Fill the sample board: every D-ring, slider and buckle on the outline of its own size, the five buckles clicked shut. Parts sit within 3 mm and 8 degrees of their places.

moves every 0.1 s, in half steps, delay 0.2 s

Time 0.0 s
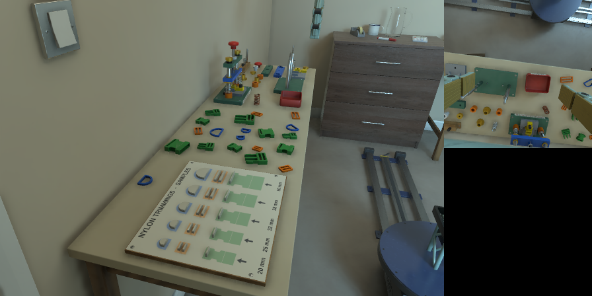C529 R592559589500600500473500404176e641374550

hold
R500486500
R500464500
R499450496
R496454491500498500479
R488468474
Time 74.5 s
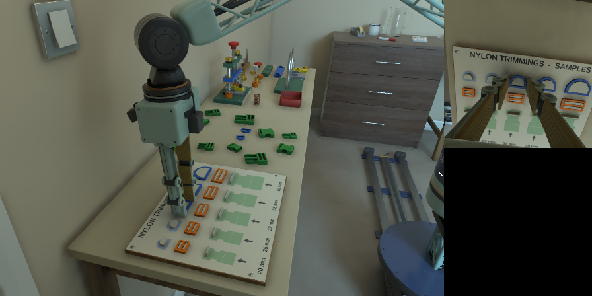C529 R480614395507600499527499596040e580494435

hold
hold
hold
hold
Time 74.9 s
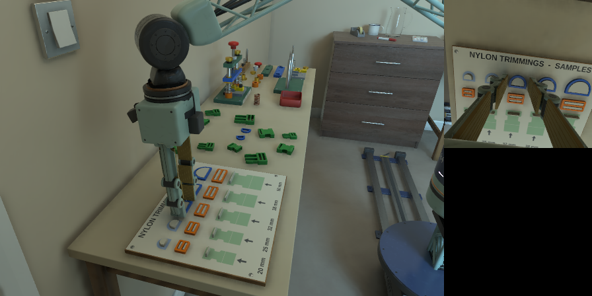C529 R480614395506600499527500596047e580493435

R500484500
R500470500
R503462505500502500500
R505468515502508500497
R514478538502518500500
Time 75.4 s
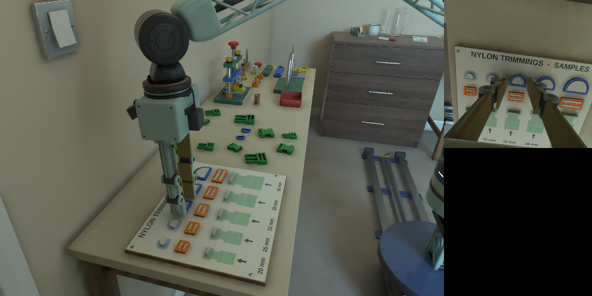C529 R480611395506600499527500596047e581492435

R523486559502528502500
R532492583502538502500
R537496596502546502500
R541500606502550500500
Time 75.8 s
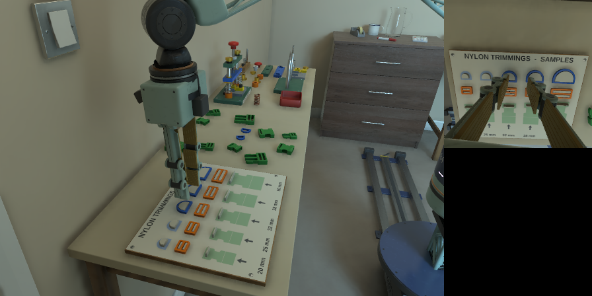C529 R483606402505600499539499592044e584483440

R543498605504550499500
R541496604504550499500
R541498604504550499500
R541498606504550499500
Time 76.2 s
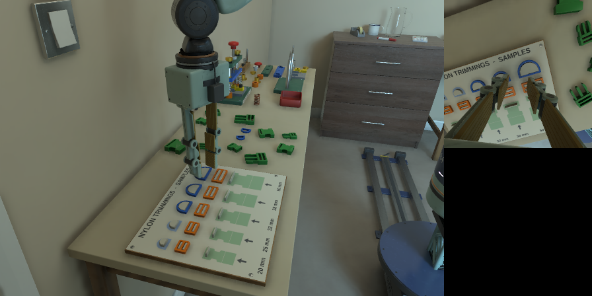C529 R491606423503600498568499573044e590468452

R541500606504550499500
R541498606504550499500
R541500606503550497500
R541500604503550497500
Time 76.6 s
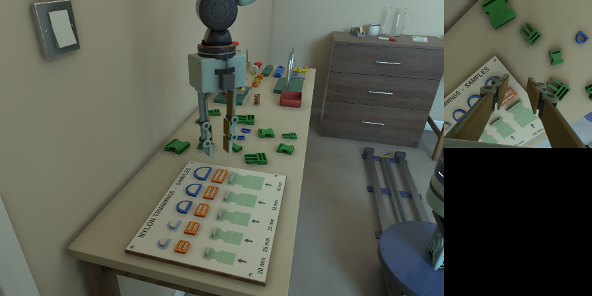C529 R500606445502600498590499543044e596457464

R539500604504550499500
R541498606504550499500
R541498606504548499500
R541504604504544499500
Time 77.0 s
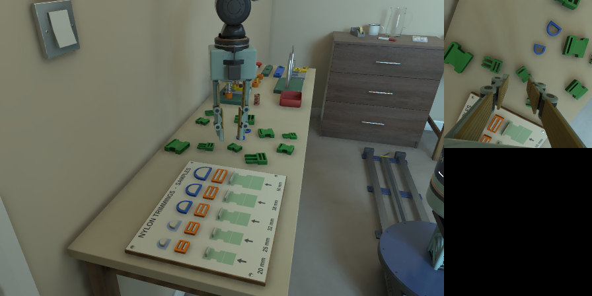C529 R509606468501600498600499507044e601449477

R537508596504538499500
R532514583504526499500
R525518568503516497500
R518516545
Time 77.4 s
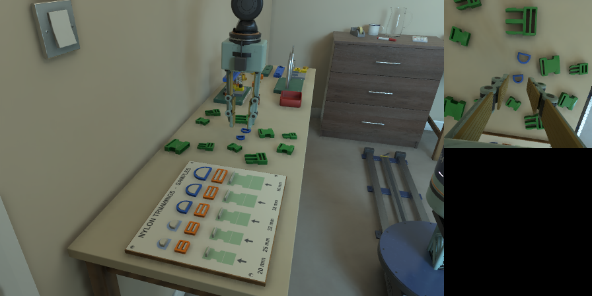C529 R517606489499600499597500474044e606444489

R510512527
R504506509502500500500
hold
hold
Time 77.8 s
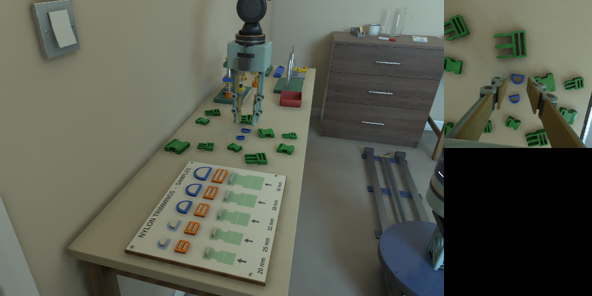C529 R521610500500600499594500467044e606444495

hold
R500514500
R498526498
R498532498500498500500
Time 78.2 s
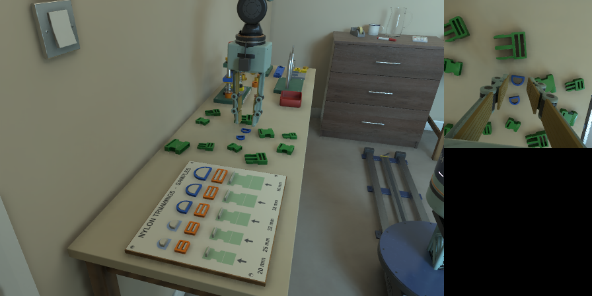C529 R521610500500600500594500466044e606444495

R500526500
R500516500
R500510500
hold
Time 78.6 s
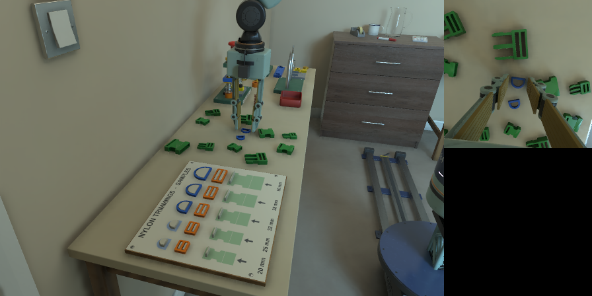C529 R521616500500600500595500467044e603447495

hold
hold
R500500500500500500485
hold
hold
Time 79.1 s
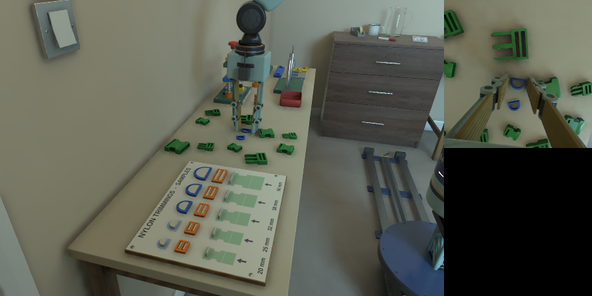C529 R521617500500600500595500467044e603447495

hold
hold
hold
R500500500500500500493
R500500500500500500504
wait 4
R500480500
R500458500
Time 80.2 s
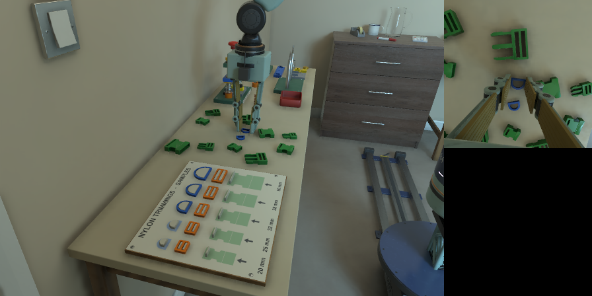C529 R521617500500600500595500467033e603447495

R499450494500504500500
R494460483500508500500
R485474460500514498500
R477482440500522498500
